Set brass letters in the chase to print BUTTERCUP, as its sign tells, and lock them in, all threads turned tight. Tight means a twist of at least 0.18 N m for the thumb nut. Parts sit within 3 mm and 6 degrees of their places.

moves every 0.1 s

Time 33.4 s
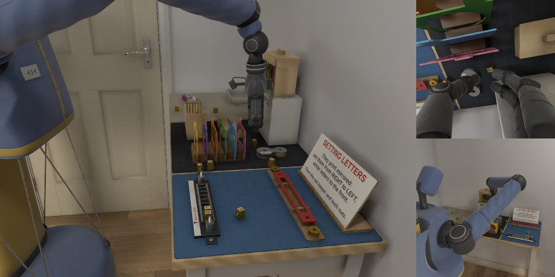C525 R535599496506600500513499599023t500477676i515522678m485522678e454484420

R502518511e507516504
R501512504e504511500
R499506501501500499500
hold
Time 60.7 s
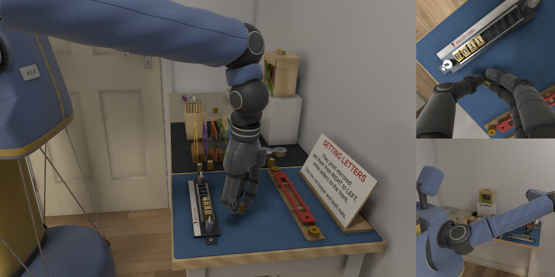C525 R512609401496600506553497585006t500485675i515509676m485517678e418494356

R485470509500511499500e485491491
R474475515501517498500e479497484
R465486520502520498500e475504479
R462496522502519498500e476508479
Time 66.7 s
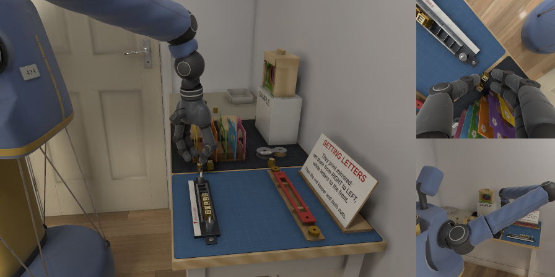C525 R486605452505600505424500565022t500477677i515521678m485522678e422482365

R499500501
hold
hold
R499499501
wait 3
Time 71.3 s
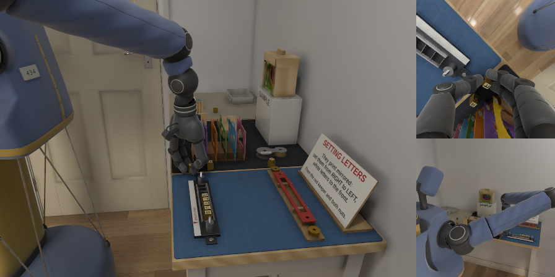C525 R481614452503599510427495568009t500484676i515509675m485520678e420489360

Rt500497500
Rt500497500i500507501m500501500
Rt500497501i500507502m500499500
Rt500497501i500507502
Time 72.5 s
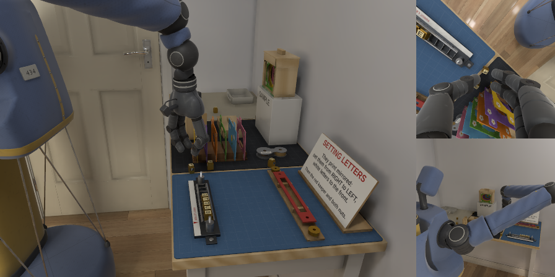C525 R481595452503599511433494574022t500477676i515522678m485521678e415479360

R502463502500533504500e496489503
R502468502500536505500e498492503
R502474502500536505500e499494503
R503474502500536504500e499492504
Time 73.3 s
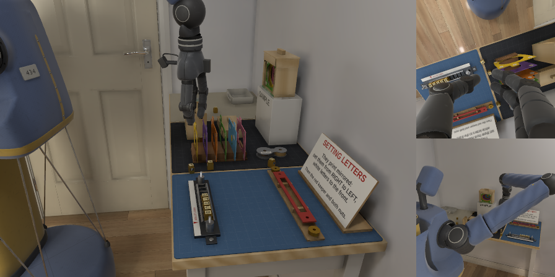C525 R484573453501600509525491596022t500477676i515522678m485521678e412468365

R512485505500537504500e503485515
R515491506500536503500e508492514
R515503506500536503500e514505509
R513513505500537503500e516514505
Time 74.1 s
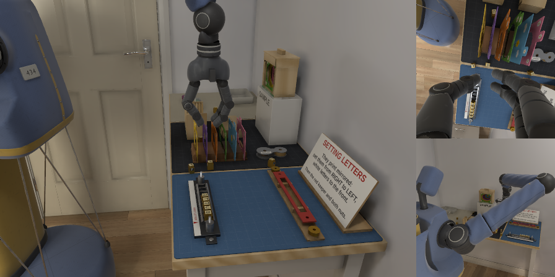C525 R495579456499600507599500515022t500477676i515522678m485521678e422471372

R503535502499529502500e514526498
R502539502500520501500e514526499
R501537502500511501500e512523498
R500531501e510520499
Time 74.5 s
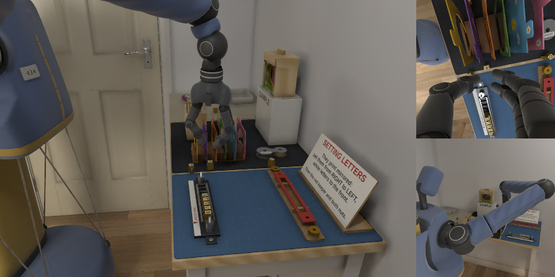C525 R496593456498600507599503484022t500477676i515522678m485521678e427481372

R499521501
R498512501
R499504501
R499502501
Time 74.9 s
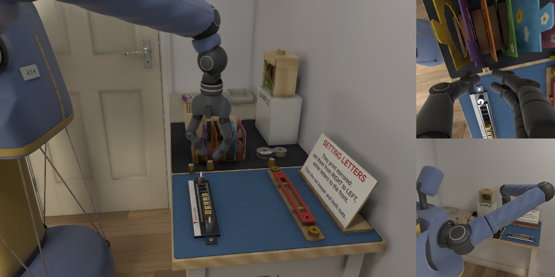C525 R496602456498600507598503483022t500477676i515522678m485521678e429485372

hold
hold
hold
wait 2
R498507502
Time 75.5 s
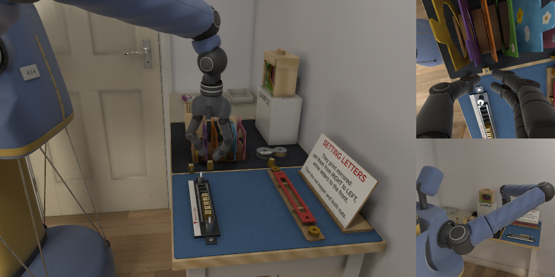C525 R496603456498600507599503483022t500477676i515522678m485521678e429485372

R498516503
R498522503499501500500
R499520502e507512502
R499515502e504508501
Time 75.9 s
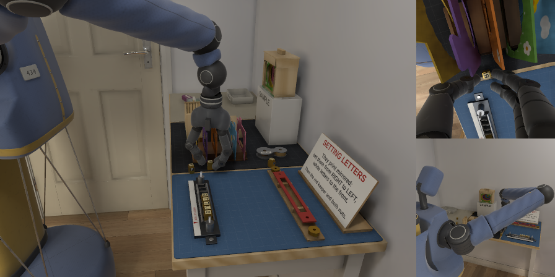C525 R495612457497600506598504482022t500477676i515522678m485521678e432490372

R499507501e502505500
R499502501
R499499501
hold
Rt500504500i500495500m500496500
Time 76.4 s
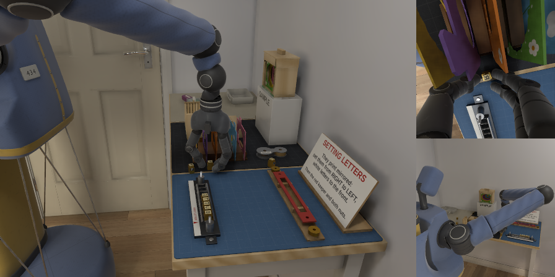C525 R495613457498600506598503482022t500477676i515522678m485521678e432491373

Rt500505500i500494500m500495500
Ri500494500m500495500
Rt500505500i500495499m500495500
Rt500502499i500498498m500499499
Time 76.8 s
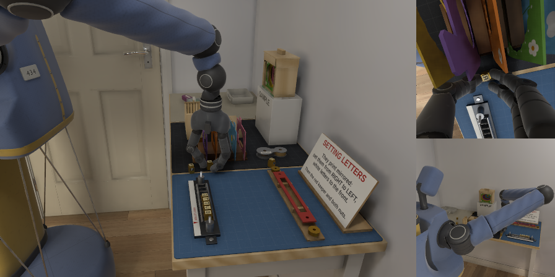C525 R495613457498600506598503482012t500482677i515517679m485516678e432491373

Rt500505498i500495498m500497499
Rt500508497i500492497m500496498
Rt500508497
Rt500508497i500490497m500495498
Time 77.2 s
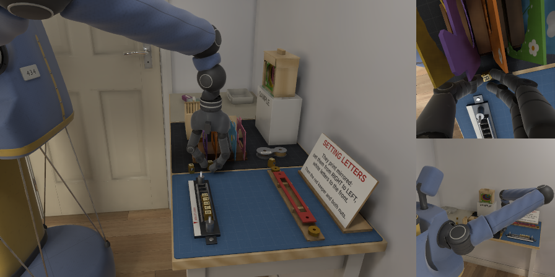C525 R495613457498600506598503482008t500485676i515517678m485513676e432491373

hold
hold
R500489500i500489496
R502480497
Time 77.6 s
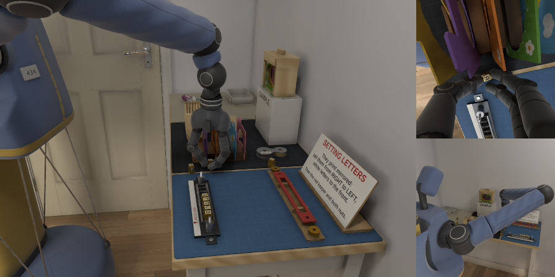C525 R495612457498600506598503482006t500485676i515517679m485510675e432490372

R511477488
R521480478500499500500e494492497
R529488470e497496498
R530496468e500502499
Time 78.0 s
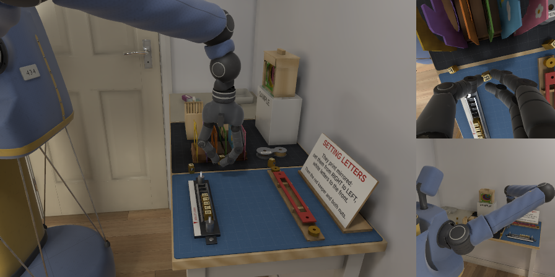C525 R505604446497600507599504483006t500485676i515517679m485509675e429486371

R524506474e503508499
R516510482e504509500
R508510492
R501508498
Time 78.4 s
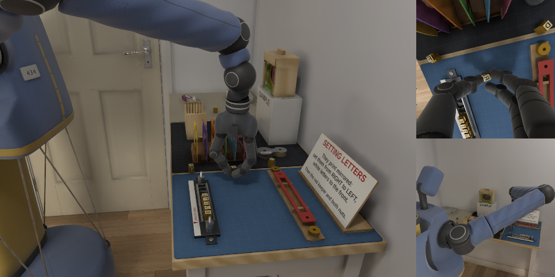C525 R512609439497600507599504483006t500485676i515517679m485509675e430489371

R499505501
R499502501
hold
hold
hold
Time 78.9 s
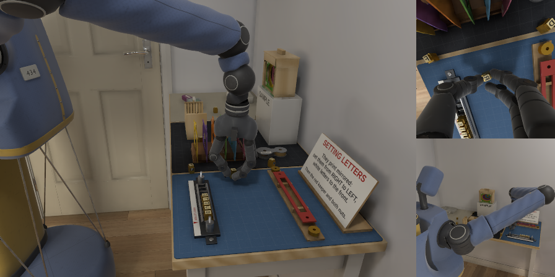C525 R512610439497600506599504483006t500485676i515517679m485509675e431490371

R499501501501500498500
R498504502502500496500
R498506501502500496500
R499504501
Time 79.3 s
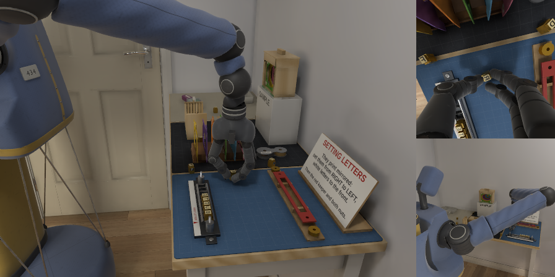C525 R511612439502600508599500483006t500485676i515517679m485509675e429492368

R499502502501500499500
R499501502
hold
hold
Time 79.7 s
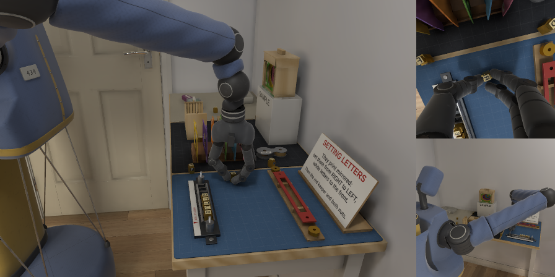C525 R511614440502600509599499483006t500485676i515517679m485509675e429493367

hold
Rt500503499i500494498
Rt500501500i500499500
Rt500498500i500502500m500502500
Rt500497500i500503500m500503500
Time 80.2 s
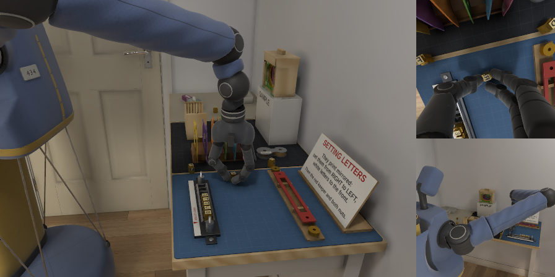C525 R511613440502600509599499483008t500484676i515519679m485510675e429493367

Rt500496499i500504499m500505500
Rt500496500
Rm500506501
Rt500497501i500501500m500506502
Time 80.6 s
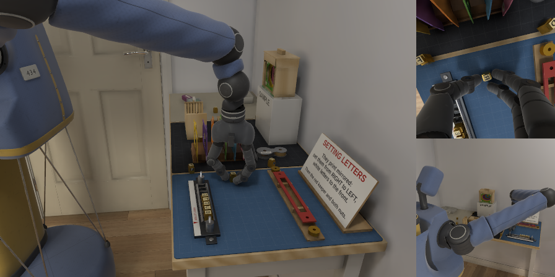C525 R511614440502600509599499483016t500480676i515522678m485515675e429493367

Rm500506502
Rt500498501i500499500
Rm500503501
Rt500499500
Rt500499500
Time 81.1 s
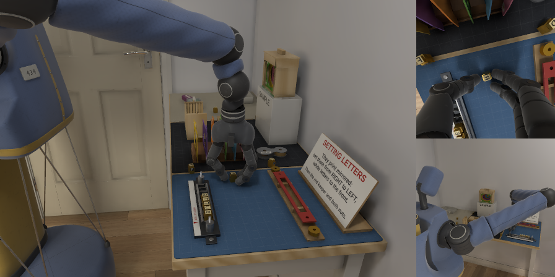C525 R511614440502600509599499483021t500477677i515522678m485521678e429493367

R499493501
R499484501
R499479501500494500500e497487503
R499479502499484500500
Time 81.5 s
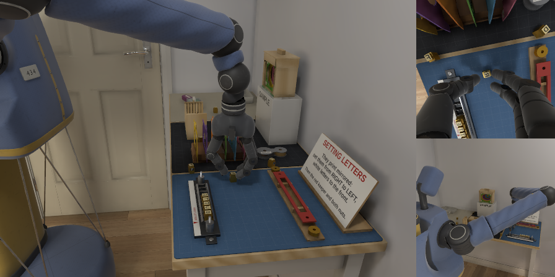C525 R511608439502600509599499490022t500477677i515522678m485521678e427490367

R500481503498475499500t500497500i500503500m500504500
R500484503498470499500
R499488504499469499500t500497500e502487510
R498491507499470499500e504488512
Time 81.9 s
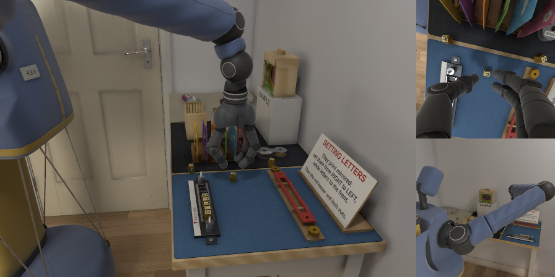C525 R511602441500600508596498527028t500474677i515524678m485524678e427483371

R498496507499474499500e505492511
R498502506499479500500
R498504504499485500500
R499504502500490500500
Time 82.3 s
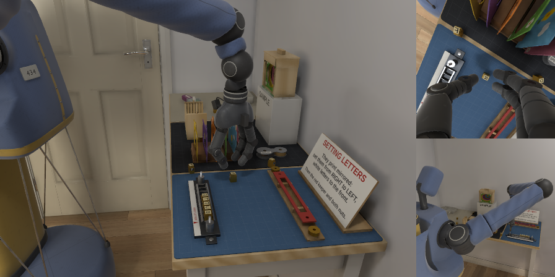C525 R511603443498600506581498558029t500474677i515525678m485525678e429480375

R499502501500494500500
hold
R499499501
hold
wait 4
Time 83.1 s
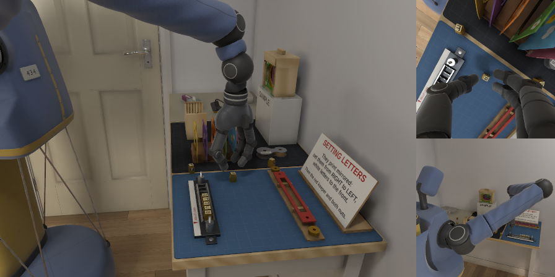C525 R511604443498600506579498561029t500474677i515525678m485525678e430481375

R500505502500499499500e503512496
R500513502e505524491
R499518500
R499516500t500502500i500498500m500498500
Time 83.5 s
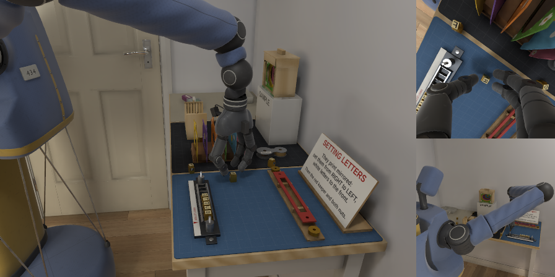C525 R511609443498600507579497561029t500474677i515525678m485525678e431487373

R499510502500500500500t500503499i500497499m500499500
R499505502t500502500i500499500m500498500
Rt500503499i500498499
Rt500500501i500500501
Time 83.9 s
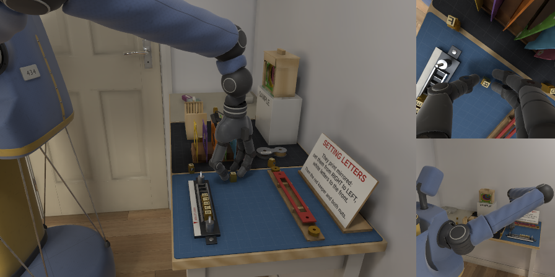C525 R511612443498600507579497561025t500476676i515523678m485523678e432489373

Rt500502500i500498500m500499500
Rm500498500
Rt500505500i500495500m500491500
Ri500495500m500496500
Rt500504500i500495500m500496500
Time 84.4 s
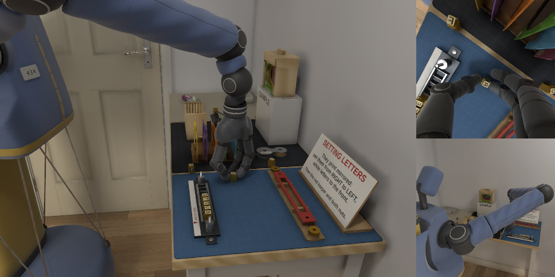C525 R511612443498600507579497561016t500480676i515519678m485518678e432489373

Rt500505500i500495500m500496500
Rt500503499i500498499m500498499
Rt500505497i500497498m500495498
Rt500508496i500495497m500493497
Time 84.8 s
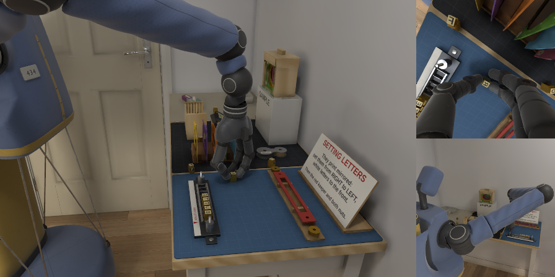C525 R511612443498600507579497561011t500483676i515515677m485517678e432489373

Ri500496498
Ri500497499m500492497
hold
Rt500505498m500491497
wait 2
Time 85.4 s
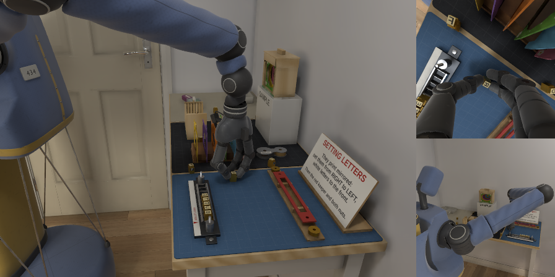C525 R511613443498600507579497561007t500485675i515511675m485517678e432489373

R499490500
R497480498
R489474489500501499500
R481473479501501498500
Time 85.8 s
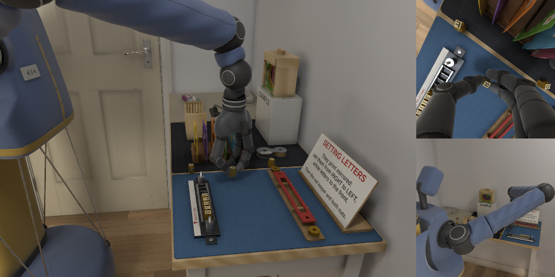C525 R509606441499600507579497561007t500485675i515511675m485517678e428486370

R473478468501502497500e463494464
R469486462501502496500e459498462
R467495462500502497500
R470502466500502498500
